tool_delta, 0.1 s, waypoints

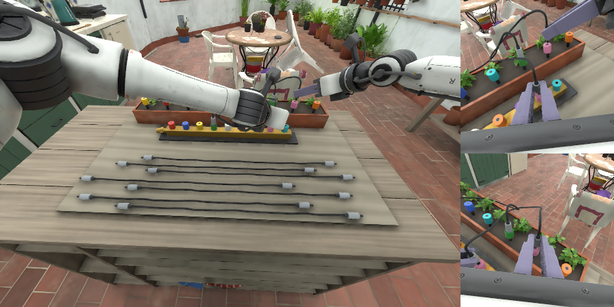R 242 285 569, -36 57 73, 90 0 44, 13. L 136 328 481, 41 57 71, 87 0 -50, 13. Base. Head 0 46. Camera 433, 0 72 70, 100 0 0

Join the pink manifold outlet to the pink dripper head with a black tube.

R480500511500501500487 L483500511500499500487 B500500500 E501500
